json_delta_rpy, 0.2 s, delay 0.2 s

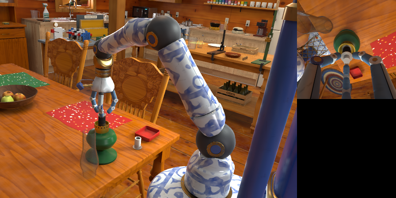R 529 -96 213, -1 1 -100, 44 -90 -1, 35, tips 0 -25 147, 23 13 147, -23 13 147. Base. Camera -32 684 654, 39 -84 -37, -89 -45 8

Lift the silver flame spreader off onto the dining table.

{"arm": {"grip": 0.07, "thumb": {"thumb_x": 0.0, "thumb_y": 6.3, "thumb_z": -2.0}, "index": {"index_x": -7.4, "index_y": -4.4, "index_z": -3.4}, "middle": {"middle_x": 6.3, "middle_y": -3.2, "middle_z": -3.9}}}
